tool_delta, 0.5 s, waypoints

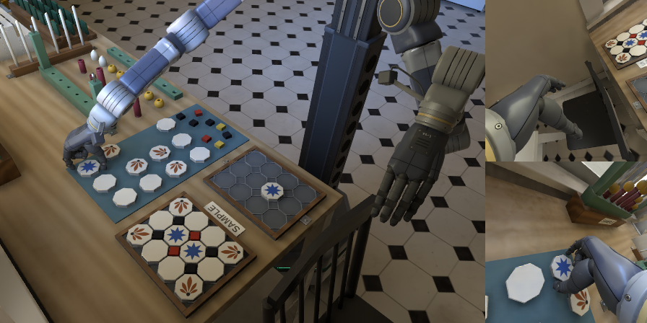R -387 726 719, 0 100 0, -100 0 -3, 45, tips 15 6 124, 15 88 126, 6 43 74, -10 40 66, -21 39 60. L 291 510 459, 0 100 0, 56 0 83, 96, tips 15 12 123, 21 -106 124, 4 -106 125, -13 -107 122, -28 -104 102. Base. Camera 741, 3 69 72, 100 -4 0

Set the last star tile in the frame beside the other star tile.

R500500500499500499474t500514499i501486499m500500497r500500497l500500497 L500500500500500501500 B500500500
